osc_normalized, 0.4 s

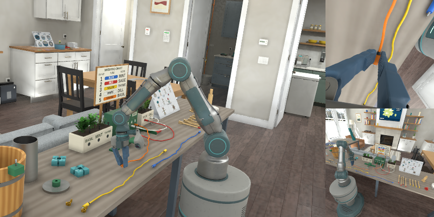R 434 198 47, -18 1 -98, -98 -9 18, 10. Base. Camera -337 1434 743, 42 -87 -25, -88 -45 11

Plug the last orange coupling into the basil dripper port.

[0.282, -0.079, 0.242, 0.185, -0.619, -0.478, 1.00, 0.000, 0.000, 0.000]
